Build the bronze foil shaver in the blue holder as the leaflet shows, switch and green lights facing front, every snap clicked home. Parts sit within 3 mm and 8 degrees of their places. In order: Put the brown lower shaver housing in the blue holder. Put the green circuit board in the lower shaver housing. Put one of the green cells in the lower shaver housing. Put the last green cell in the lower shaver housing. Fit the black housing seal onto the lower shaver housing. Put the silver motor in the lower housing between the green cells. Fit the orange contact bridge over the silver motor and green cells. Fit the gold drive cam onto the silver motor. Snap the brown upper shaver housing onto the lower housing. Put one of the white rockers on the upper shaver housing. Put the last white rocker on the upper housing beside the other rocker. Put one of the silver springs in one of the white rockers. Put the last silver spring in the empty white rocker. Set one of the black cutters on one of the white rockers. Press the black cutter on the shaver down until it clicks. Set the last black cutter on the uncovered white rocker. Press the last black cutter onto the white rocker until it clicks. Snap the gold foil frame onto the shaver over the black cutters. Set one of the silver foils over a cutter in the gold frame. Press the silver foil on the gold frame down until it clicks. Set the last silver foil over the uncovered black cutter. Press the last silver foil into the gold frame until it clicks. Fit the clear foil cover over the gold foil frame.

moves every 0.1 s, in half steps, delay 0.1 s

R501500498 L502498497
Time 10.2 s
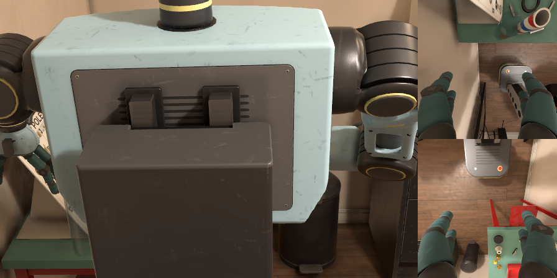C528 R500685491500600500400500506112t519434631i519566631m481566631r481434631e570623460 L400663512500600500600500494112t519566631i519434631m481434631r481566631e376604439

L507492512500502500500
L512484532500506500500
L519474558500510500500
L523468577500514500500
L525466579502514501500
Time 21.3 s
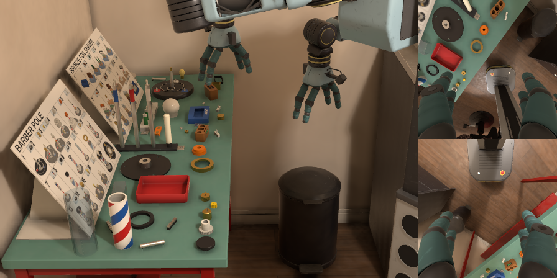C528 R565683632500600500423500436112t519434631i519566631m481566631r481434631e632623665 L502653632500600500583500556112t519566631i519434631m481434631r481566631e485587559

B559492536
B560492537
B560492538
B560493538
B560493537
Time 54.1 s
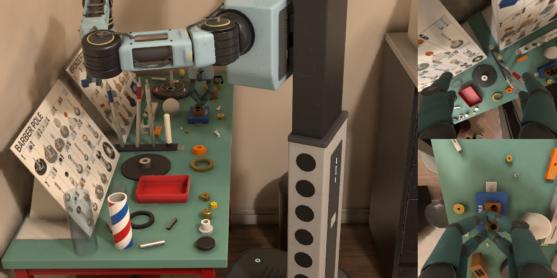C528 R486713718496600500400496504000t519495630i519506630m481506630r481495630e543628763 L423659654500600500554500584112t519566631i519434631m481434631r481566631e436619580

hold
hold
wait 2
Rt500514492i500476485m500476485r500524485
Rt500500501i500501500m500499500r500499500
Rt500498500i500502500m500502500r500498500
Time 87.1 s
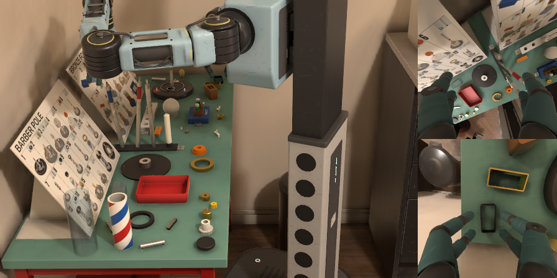C528 R502721800500600500400500493042t519471631i519529631m481529631r481471631e557627764 L423659655500600500554500584112t519566631i519434631m481434631r481566631e436619580

R498528499
R501516498
R501506498
hold
hold
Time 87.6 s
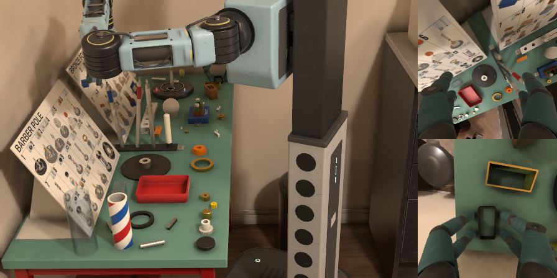C528 R501725800500600500400500492042t519471631i519529631m481529631r481471631e555629764 L423659655500600500554500584112t519566631i519434631m481434631r481566631e436619580

hold
Rt500505500i500495500m500495500r500505500
hold
Rt500505500i500495500r500505500
Ri500499500r500502500
Ri500498500r500502500
Rm500499500
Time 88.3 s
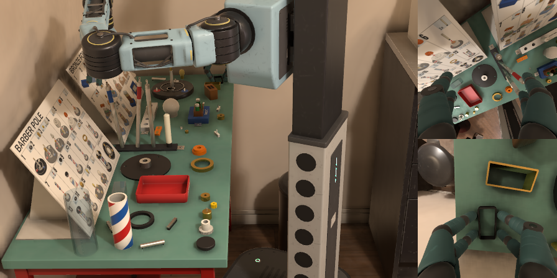C528 R501725800500600500400500492032t519475631i519524631m481524631r481475631e555629764 L423659655500600500554500584112t519566631i519434631m481434631r481566631e436619580

Rt500502500r500502500
Ri500498500m500499500
Rm500499500
Rm500498500r500502500
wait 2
R501494498
R501484498
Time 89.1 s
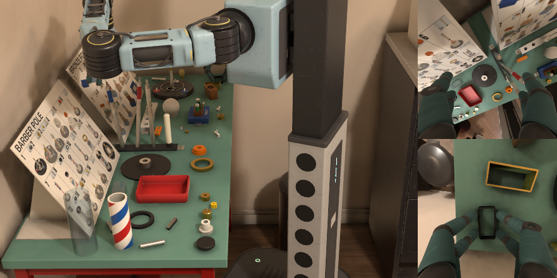C528 R501725800500600500400500492030t519476631i519522631m481523631r481477631e555629764 L423659655500600500554500584112t519566631i519434631m481434631r481566631e436619580

R501472498
R501464498t500501500
R502468497
R499478497
hold
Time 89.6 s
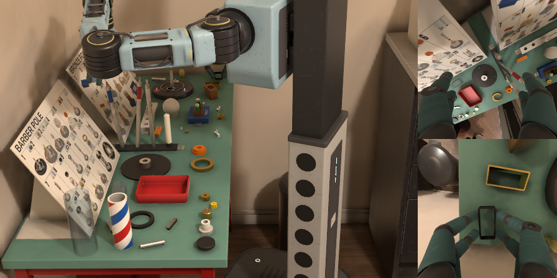C528 R501720800500600500400500492029t519477631i519522631m481523631r481477631e558627765 L423659655500600500554500584112t519566631i519434631m481434631r481566631e436619580

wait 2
R502498497t500502500i500498500m500498500r500502500
hold
R500492486
R495482468501502498500
R487470439e515480503
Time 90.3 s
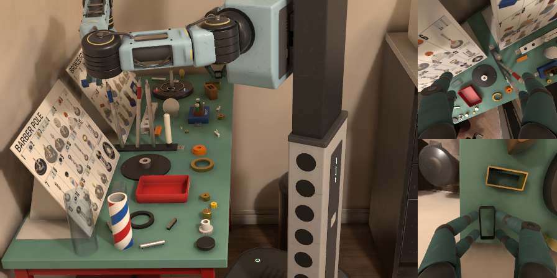C528 R501720799500600500400500492026t519479631i519521631m481521631r481479631e559626765 L423659655500600500554500584112t519566631i519434631m481434631r481566631e436619580

R481462409500504500500
R476458384500506500500
R474462368500506500500
R471468362500508500500m500501500
R470476359
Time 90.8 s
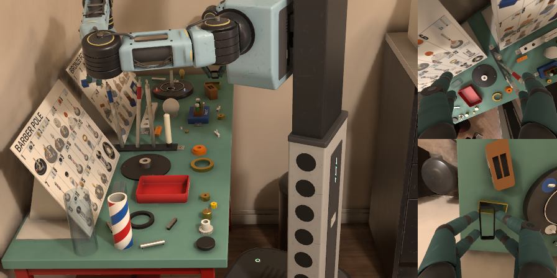C528 R497713780500600501400500495026t519479631i519521631m481521631r481479631e564623765 L423659655500600500554500584112t519566631i519434631m481434631r481566631e436619580

R470480359497508501500
R472484357t500502500i500498500m500498500r500501500e467494503
R472484357497506501500
R472484357498506499500
R472484357498508499500
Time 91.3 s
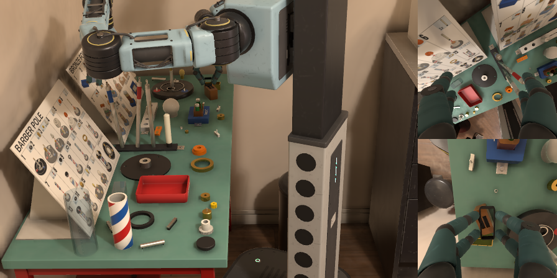C528 R491709753500600501400500499024t519480632i519520631m481521631r481479631e558622765 L423659655500600500554500584112t519566631i519434631m481434631r481566631e436619580

R472486357
R472488364499506502500
R476494377499506502500e418504487
R480498396
R485500421497504501500
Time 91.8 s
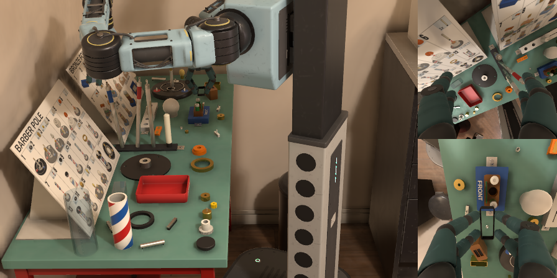C528 R485707729500600501400500504024t519480632i519520631m481520631r481480631e547623764 L423659654500600500554500584112t519566631i519434631m481434631r481566631e436619580

R492502447
hold
hold
hold
R501498498
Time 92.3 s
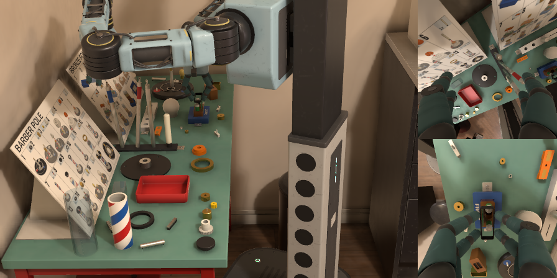C528 R483708718500600500400500506024t519480632i519520631m481520631r481480631e539624762 L423659654500600500554500584112t519566631i519434631m481434631r481566631e436619580

hold
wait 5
R498506499
R497510501503500499500
R498514499
R500514500
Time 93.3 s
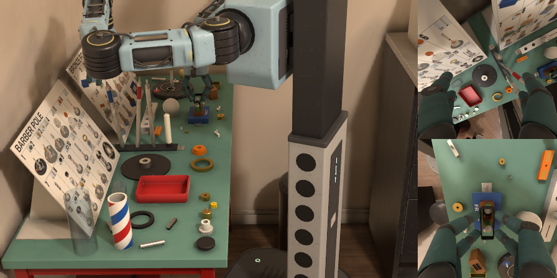C528 R483709718500600500400500505024t519480632i519520631m481520631r481480631e538624762 L423659654500600500554500584112t519566631i519434631m481434631r481566631e436619580

R501512498500502500500
R503510499
R506504499
R508502498
R508500498
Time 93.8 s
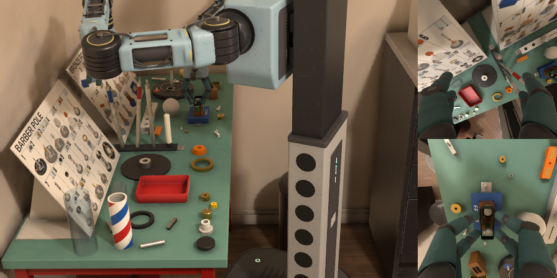C528 R483711718500600500400500506024t519480632i519520631m481520631r481480631e537625762 L423659654500600500554500584112t519566631i519434631m481434631r481566631e436619580

hold
R503502499
R503506499
R503508499
R503510499
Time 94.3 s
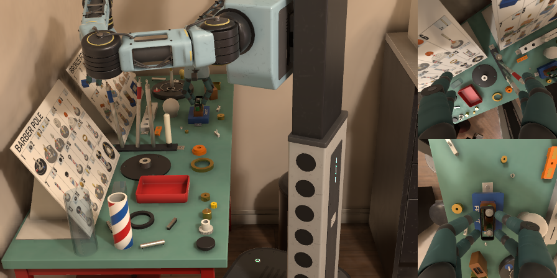C528 R484711718500600500400500506023t519480632i519520631m481520631r481480631e538625762 L423659654500600500554500584112t519566631i519434631m481434631r481566631e436619580

hold
Rt500500499
Ri500499499
R501500498
hold
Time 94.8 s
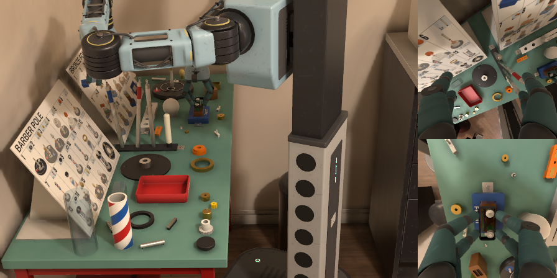C528 R484712718500600500400500506026t519479631i519521631m481522631r481478632e538626762 L423659654500600500554500584112t519566631i519434631m481434631r481566631e436619580

hold
R501506498
R500514500
R500518500
R500516500
hold
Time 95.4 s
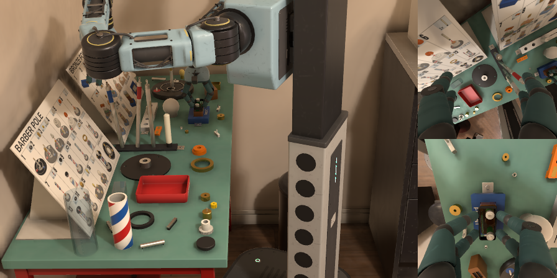C528 R484714718501600500400501506028t519478631i519522631m481523632r481478632e537627761 L423659654500600500554500584112t519566631i519434631m481434631r481566631e436619580

R501504498
hold
hold
Rt500502500i500498500m500498499
Rt500501500i500499500m500499500r500501500
Rt500499500i500501500m500501500r500499500
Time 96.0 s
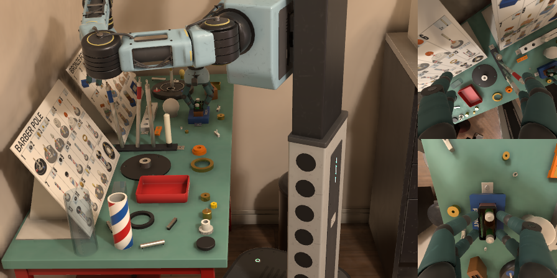C528 R483716718500600500400500506029t519478631i519523632m481523632r481477632e537627761 L423659654500600500554500584112t519566631i519434631m481434631r481566631e436619580

Rt500497500i500503500m500503500r500496500
Rt500495500i500505500m500505500r500494500
Rt500494500i500506500m500506500r500494500
hold
Ri500502499m500502499r500498499
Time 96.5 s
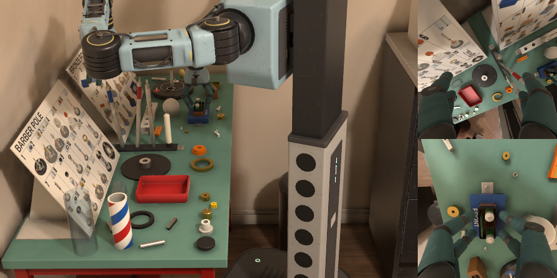C528 R483716718500600500400500506041t519471631i519529632m481529632r481471632e537627761 L423659654500600500554500584112t519566631i519434631m481434631r481566631e436619580

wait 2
R501496498
R501482498
R501466498
R501458498
R503460499
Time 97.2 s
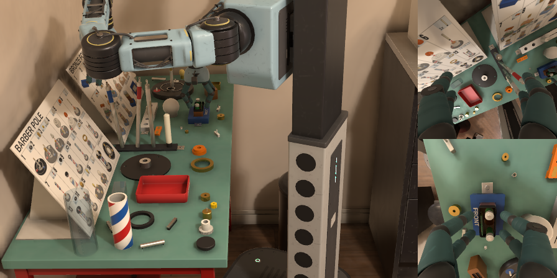C528 R483714718500600500400500506042t519471631i519529631m481529631r481471631e537627761 L423659654500600500554500584112t519566631i519434631m481434631r481566631e436619580

R503472499
hold
hold
hold
hold
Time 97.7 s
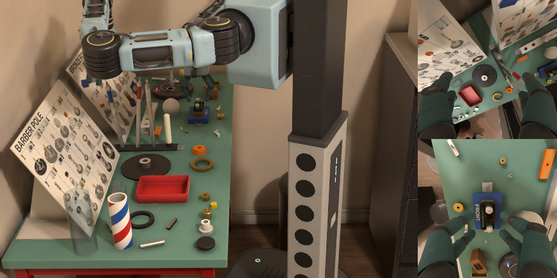C528 R483708718500600500400500506042t519471631i519529631m481529631r481471631e539625762 L423659654500600500554500584112t519566631i519434631m481434631r481566631e436619580

R480496501500486500500t500512500i500489500m500489500r500512500
R455494506500470500500e466494490
R422492513500450500500t500512499i500489500m500489500r500512500e439488479
R396492516500434500500i500495500m500495500r500505500
R378492518500422500500t500503500i500496500m500496500r500504500
R370492520499416502500t500507498i500490497m500490497r500511497
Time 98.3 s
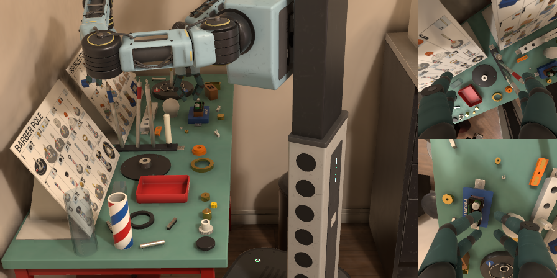C528 R474708720501600500401501484018t519484631i519518631m481518631r481483631e531623760 L423659654500600500554500584112t519566631i519434631m481434631r481566631e436619580

R368494519501414503500t500501500i500498500m500498500r500502500
R370498520501416503500t500507497i500489496m500489496r500512495
R381500518501422503500t500497501i500503501m500503501r500496501
R396502516501432503500
R420500512501446503500e445512445
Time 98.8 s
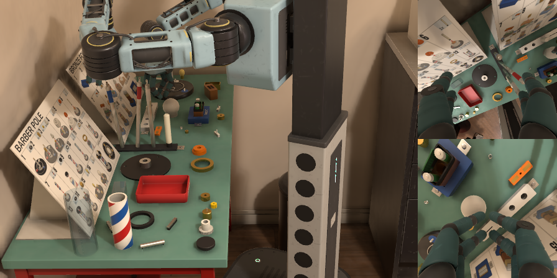C528 R448707724501600500425501434004t519489629i519510629m481510629r481491629e515626749 L423659654500600500555500584112t519566631i519434631m481434631r481566631e436619580

R444500509501462503500
R468500505501476503500i500501501m500501501
hold
R496500502
hold
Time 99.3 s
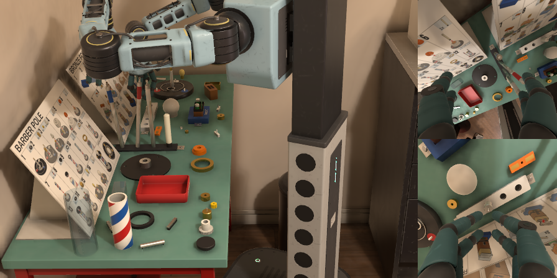C528 R436707725501600500446500416014t519485631i519515631m481515631r481485631e507628742 L423659654500600500555500584112t519566631i519434631m481434631r481566631e436619580

hold
hold
hold
R502514497
R502528497
R502538497
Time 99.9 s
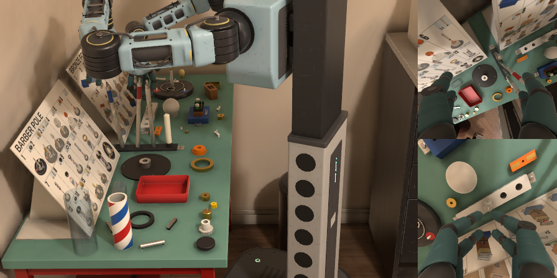C528 R436709725500600500446500416014t519485631i519515631m481515631r481485631e507629741 L423659654500600500554500584112t519566631i519434631m481434631r481566631e436619580

R503536499
R502524501502500501500
hold
hold
hold
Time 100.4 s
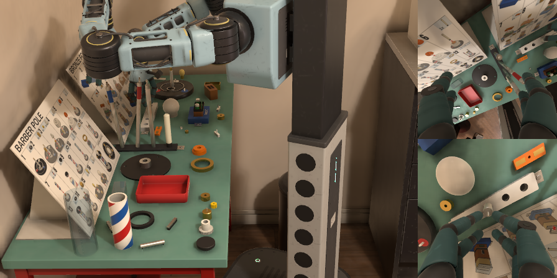C528 R436714725500600501446501416014t519485631i519515631m481515631r481485631e506631740 L423659654500600500554500584112t519566631i519434631m481434631r481566631e436619580

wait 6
R504498498
hold
hold
R504500498
hold
hold
hold
Rt500504500i500495500m500495500r500504500
hold
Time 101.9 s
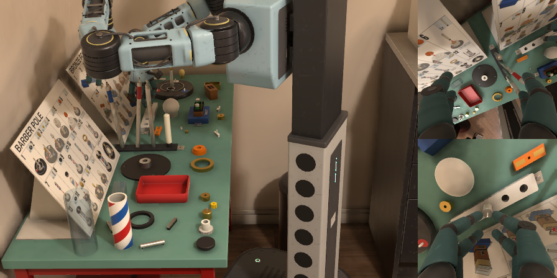C528 R436714725500600501446501416012t519486631i519514631m481515631r481485631e506631740 L423659654500600500554500584112t519566631i519434631m481434631r481566631e436619580

Rt500505500i500495500m500495500r500504500
Rt500505500i500495500m500495500r500504500
Rt500505500i500495500m500495500r500504500
Rt500505500i500495500m500495500r500504500
Rt500499500i500499500m500496500r500504500
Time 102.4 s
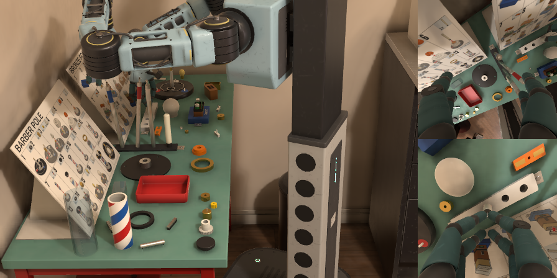C528 R436714725500600501446501416000t519492631i519509632m481507631r481491631e506631740 L423659654500600500554500584112t519566631i519434631m481434631r481566631e436619580

Rt500499500r500504500
Rt500503498i500494497m500496498r500503498
Rt500505499i500495498
Rr500502499
Rt500503499r500502499
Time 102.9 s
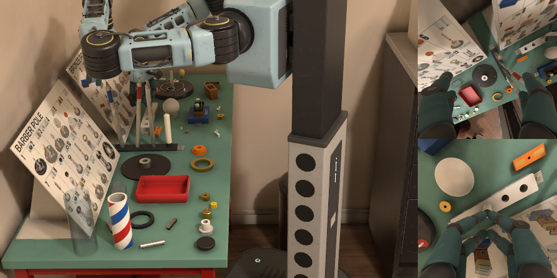C528 R436714725500600501446501416000t519493631i519508632m481505631r481492631e506631740 L423659654500600500554500584112t519566631i519434631m481434631r481566631e436619580

R503496499i500495498
R502486501
R502474501
R503464499
R503460499
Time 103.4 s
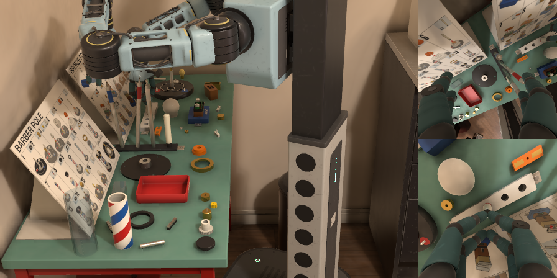C528 R436712725500600501446500416000t519493631i519508632m481505631r481492631e506631740 L423659654500600500554500584112t519566631i519434631m481434631r481566631e436619580

R503470499
hold
hold
hold
hold
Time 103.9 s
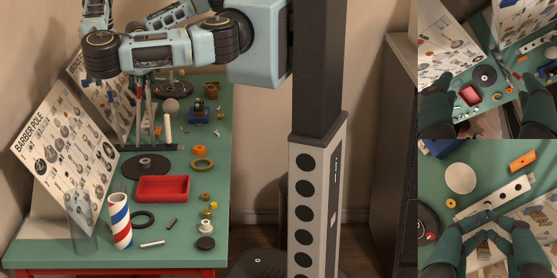C528 R436708725500600501446500416000t519493631i519508632m481505631r481492631e507628741 L423659654500600500554500584112t519566631i519434631m481434631r481566631e436619580

R516480498500508500500
R531460496500518500500e523472527
R557438497500536500500e543456547
R579428497500550500500e560448558
R606440495498566499500e573456564
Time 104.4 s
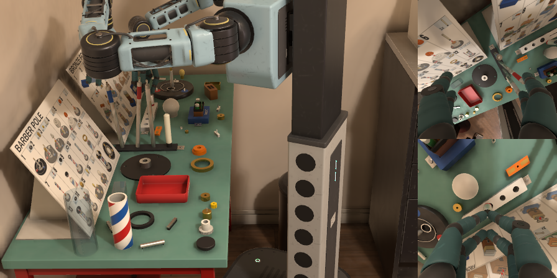C528 R441702725500600501437500423000t519493631i519508632m481505631r481492631e510625745 L423659654500600500554500584112t519566631i519434631m481434631r481566631e436619580

R624462493498578499500
R637482492498586499500
R641492492498590499500
R641496492498590499500
R635500490497586498500
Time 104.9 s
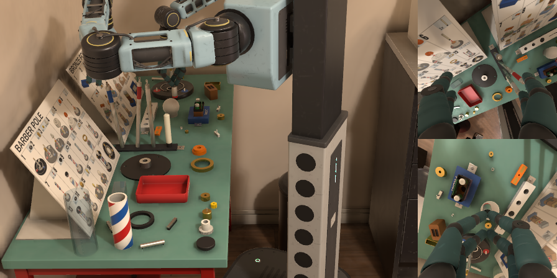C528 R467695723499600501404499472000t519493631i519508632m481505631r481492631e532618760 L423659654500600500554500584112t519566631i519434631m481434631r481566631e436619580

R610518493497570498500e576504526
R578536494499550497500
R545546496499528497500
R521544497
R508530498
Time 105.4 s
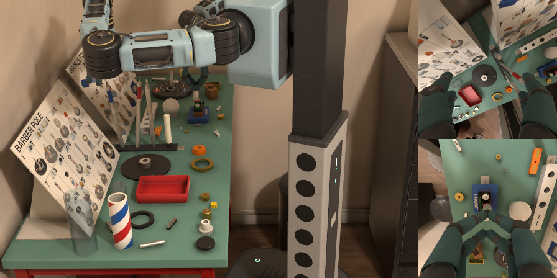C528 R482701723500600500400500505000t519493631i519508632m481505631r481492631e542620763 L423659654500600500554500584112t519566631i519434631m481434631r481566631e436619580

hold
hold
hold
hold
hold
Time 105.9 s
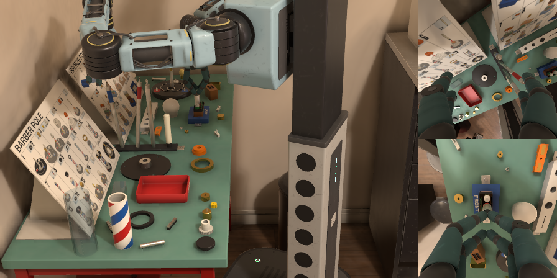C528 R483703723500600500400500505000t519493631i519508632m481505631r481492631e542621763 L423659654500600500554500584112t519566631i519434631m481434631r481566631e436619580

hold
hold
hold
R503504499
R503510499
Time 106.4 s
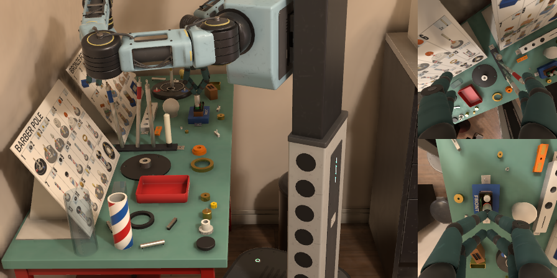C528 R483703723500600500400500505000t519493631i519508632m481505631r481492631e542621763 L423659654500600500554500584112t519566631i519434631m481434631r481566631e436619580

R501514498
R501512498
R501510498
hold
R503504499
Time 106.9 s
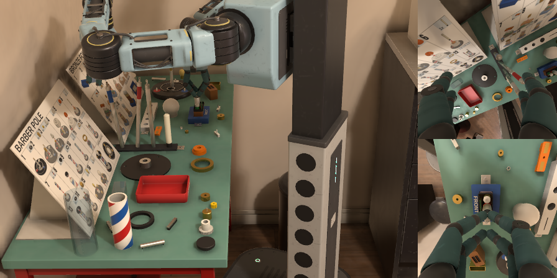C528 R483706723500600500400500505000t519493631i519508632m481505631r481492631e541622763 L423659654500600500554500584112t519566631i519434631m481434631r481566631e436619580

hold
hold
hold
R501510498
R501518498
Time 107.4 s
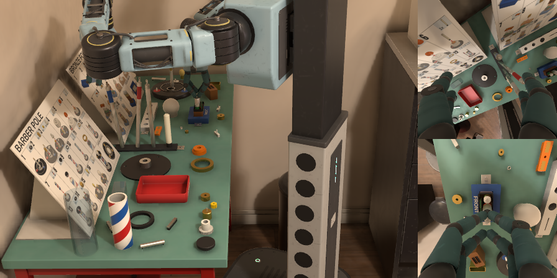C528 R483707723500600500400500505000t519493631i519508632m481505631r481492631e541622763 L423659654500600500554500584112t519566631i519434631m481434631r481566631e436619580

R501524498
R501522498
R501516498
hold
hold
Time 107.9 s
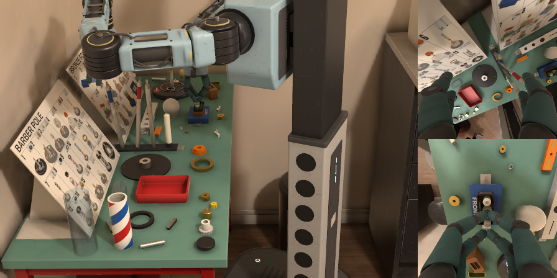C528 R483710723500600500400500505000t519493631i519508632m481505631r481492631e540624763 L423659654500600500554500584112t519566631i519434631m481434631r481566631e436619580

hold
Ri500496499m500498499r500502499
Rt500501500i500499500m500499500r500501500
Rt500499500i500501500m500501500r500499500
Rt500496500i500503500m500503500r500497500
Rt500495500i500505500m500505500r500494500
Rt500493500i500507499m500508500
Rt500495500i500505499r500496500
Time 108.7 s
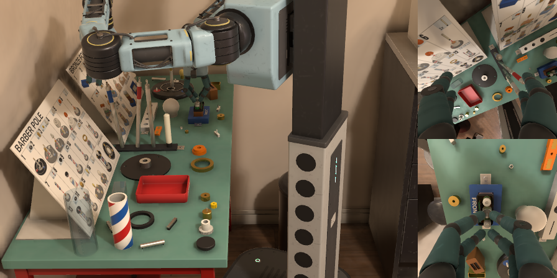C528 R483711723500600500400500505007t519488631i519512632m481509631r481488631e540624762 L423659654500600500554500584112t519566631i519434631m481434631r481566631e436619580

Rm500505500
Ri500501500
hold
R503498499t500501500
R503486499
R503474499
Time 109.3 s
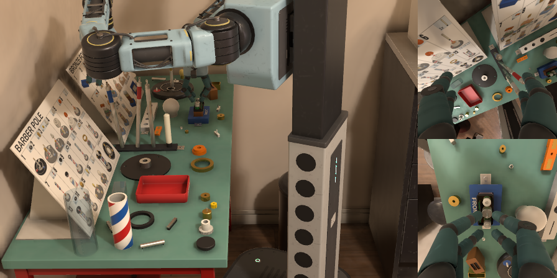C528 R483710723500600500400500505014t519485631i519516631m481515631r481485631e540624763 L423659654500600500554500584112t519566631i519434631m481434631r481566631e436619580

R500468500
R500470500
R501480498
hold
hold
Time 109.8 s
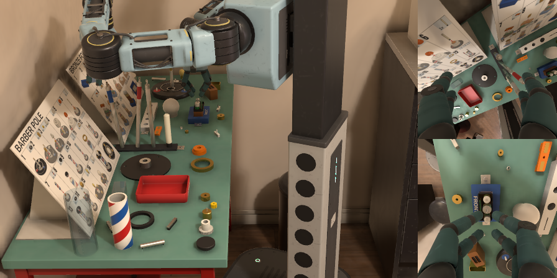C528 R483706723500600500400500505014t519485631i519516631m481515631r481485631e541622763 L423659654500600500554500584112t519566631i519434631m481434631r481566631e436619580

hold
hold
R494498491500480500500t500493500i500506500m500507500r500493500
R484496480500454500500e469492492
R471494467500422500500
R460494455500396500500r500497500
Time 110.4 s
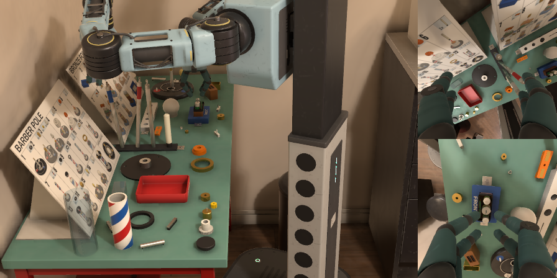C528 R480705720500600500401500486025t519479631i519521631m481521631r481479631e538622762 L423659655500600500554500584112t519566631i519434631m481434631r481566631e436619580

R455494449500380500500
R451494447500372500500i500501500e429496470
R452498445500370500500e430492468
R452502445499368502500 Le499496502
R452512445499368502500
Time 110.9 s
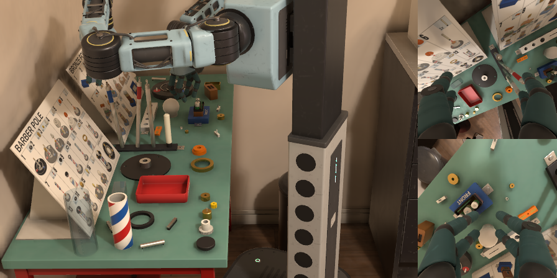C528 R471705710501600500445500416027t519478631i519522631m481522631r481478631e524621756 L423659654500600500555500584112t519566631i519434631m481434631r481566631e436619580

R451522447499368502500
R452530445500368500500
R451532447501368503500
R452534445499368502500
R451534447499368502500e443522444
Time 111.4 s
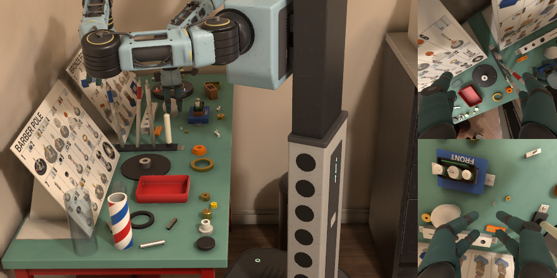C528 R461710700501600500532500405027t519478631i519522631m481522631r481478631e512624747 L423659654500600500554500584112t519566631i519434631m481434631r481566631e436618580

R452534445499370502500
R451534447501370503500
R456532450501380503500
R460528455501392503500
R470522466499414502500
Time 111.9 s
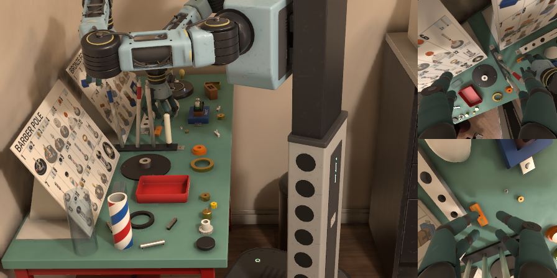C528 R452716690501600500589499455027t519478631i519522631m481522631r481478631e504628738 L423659654500600500554500584112t519566631i519434631m481434631r481566631e436619580

R479516474499436502500e480512465
R488508485499462502500
hold
hold
R502500501
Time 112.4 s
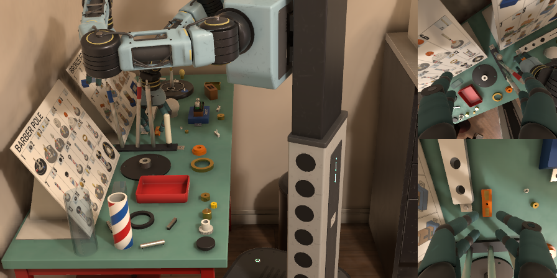C528 R448719686500600500599500490027t519478631i519522631m481522631r481478631e500630731 L423659654500600500554500584112t519566631i519434631m481434631r481566631e436618580

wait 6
R503498502
hold
hold
hold
R504514501500498500500
R504530501
R504540501500496500500
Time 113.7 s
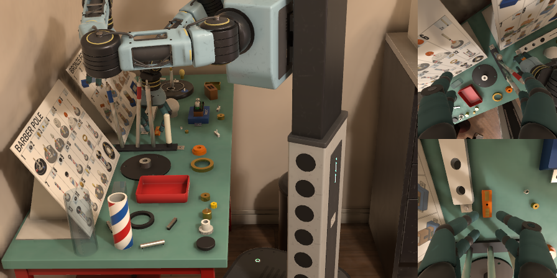C528 R448720686500600500599500490027t519478631i519522631m481522631r481478631e500631731 L423659654500600500554500584112t519566631i519434631m481434631r481566631e436618580

R503536499
R503524499
hold
hold
hold
